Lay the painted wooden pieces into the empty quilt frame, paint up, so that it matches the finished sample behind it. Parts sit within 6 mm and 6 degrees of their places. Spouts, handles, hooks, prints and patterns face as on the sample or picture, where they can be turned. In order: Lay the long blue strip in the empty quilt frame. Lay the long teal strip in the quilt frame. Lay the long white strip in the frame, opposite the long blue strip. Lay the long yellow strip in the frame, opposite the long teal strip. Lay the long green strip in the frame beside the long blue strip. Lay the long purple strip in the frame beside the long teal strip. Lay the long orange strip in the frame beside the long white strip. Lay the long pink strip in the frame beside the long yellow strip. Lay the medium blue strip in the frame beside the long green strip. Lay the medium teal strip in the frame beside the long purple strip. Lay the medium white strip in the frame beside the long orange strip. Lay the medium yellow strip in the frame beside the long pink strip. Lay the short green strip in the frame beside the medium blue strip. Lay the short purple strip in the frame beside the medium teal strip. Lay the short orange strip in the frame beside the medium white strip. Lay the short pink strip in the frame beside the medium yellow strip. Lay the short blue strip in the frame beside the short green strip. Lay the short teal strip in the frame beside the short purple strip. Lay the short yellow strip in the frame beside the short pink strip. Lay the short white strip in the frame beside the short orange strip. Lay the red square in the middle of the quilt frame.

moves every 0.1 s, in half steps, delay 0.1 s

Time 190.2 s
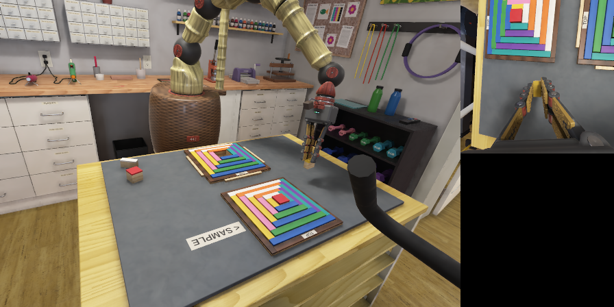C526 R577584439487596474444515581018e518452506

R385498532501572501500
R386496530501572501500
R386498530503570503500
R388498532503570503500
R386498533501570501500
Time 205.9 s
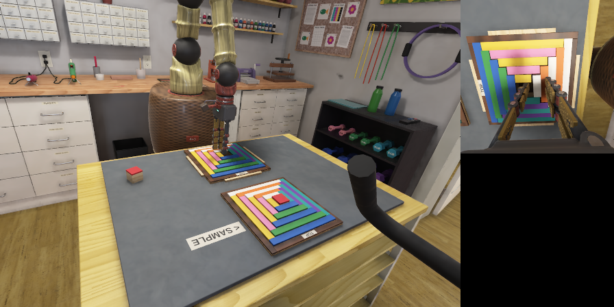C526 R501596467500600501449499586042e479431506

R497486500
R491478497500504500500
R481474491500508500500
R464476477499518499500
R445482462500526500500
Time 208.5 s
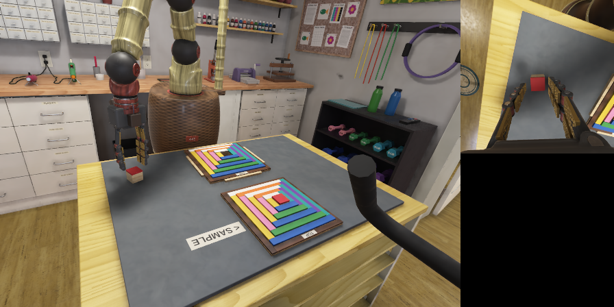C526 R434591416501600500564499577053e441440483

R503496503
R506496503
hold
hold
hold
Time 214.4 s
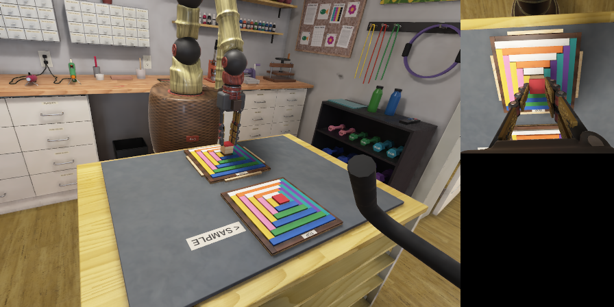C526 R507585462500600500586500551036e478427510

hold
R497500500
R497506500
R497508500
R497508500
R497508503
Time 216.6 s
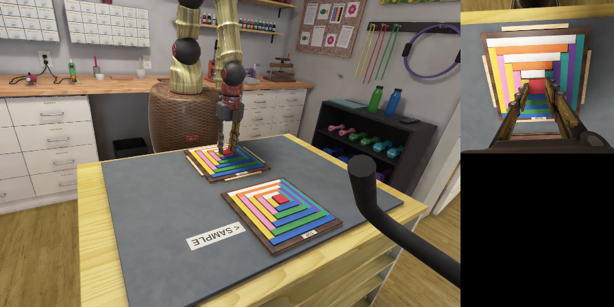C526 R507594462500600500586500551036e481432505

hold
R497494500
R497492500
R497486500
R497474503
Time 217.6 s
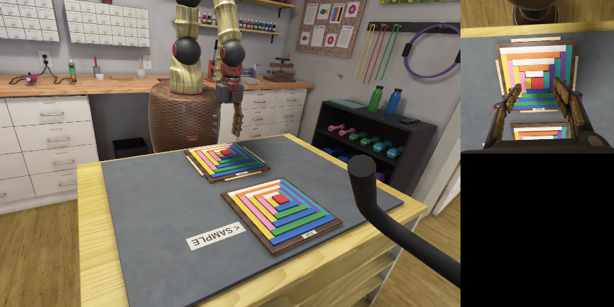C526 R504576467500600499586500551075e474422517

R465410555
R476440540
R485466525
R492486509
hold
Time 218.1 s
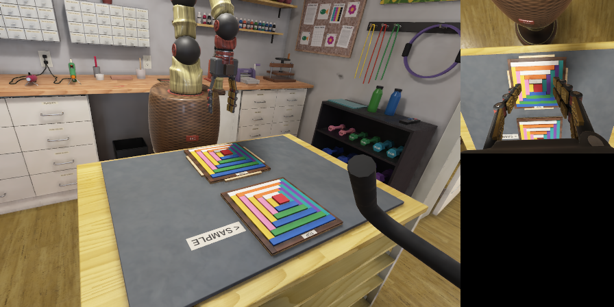C526 R498559477500600499586500551075e461412538

hold
R497496503
hold
hold
R497498503
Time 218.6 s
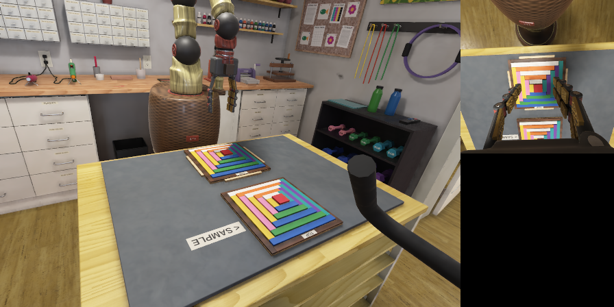C526 R498558477500600500586500551075e461412538

hold
hold
hold
hold
hold
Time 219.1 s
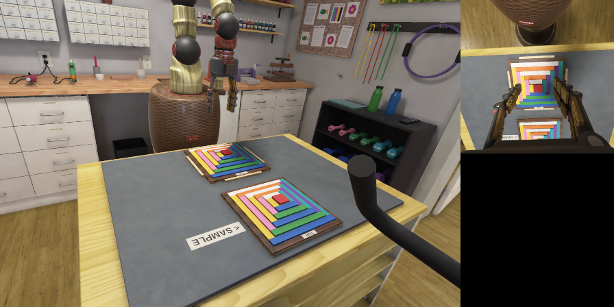C526 R498559477500600500586500551075e461412538

hold
hold
hold
hold
hold
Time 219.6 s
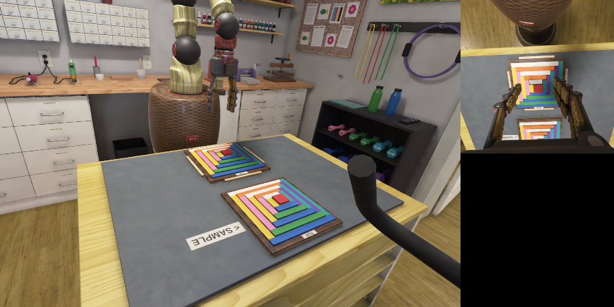C526 R498559477500600500586500551075e461412538

done
